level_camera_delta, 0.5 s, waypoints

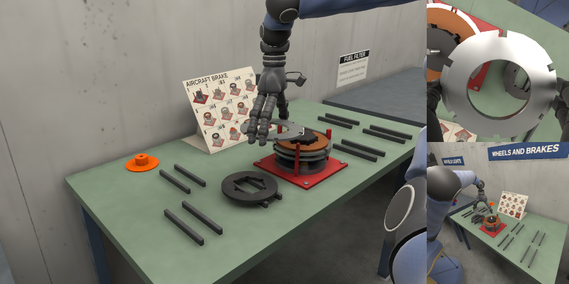R 150 356 873, -1 100 -7, -53 -6 -85, 152, tips 0 -95 173, 15 96 172, -15 96 171. Base. Camera 513, -2 41 91, 100 4 0

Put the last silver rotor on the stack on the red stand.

R570477547502521497500t500536509i500475507m500475508 B500500500
